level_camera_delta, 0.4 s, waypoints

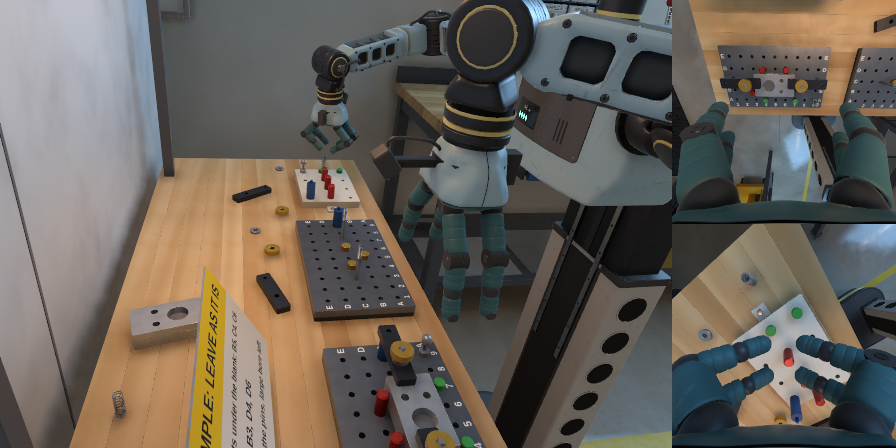R 21 434 1121, 6 99 11, 92 -1 -40, 21, tips 19 -19 109, 19 18 110, -19 18 109, -19 -18 109. L 133 265 398, 0 100 0, -18 0 98, 112, tips 19 66 131, 19 -66 131, -19 -66 131, -19 66 131. Base. Camera 516, 4 50 87, 100 -9 0

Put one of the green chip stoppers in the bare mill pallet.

R494543535501504500500i500499500m500500500r500501500 L500500500500500500500
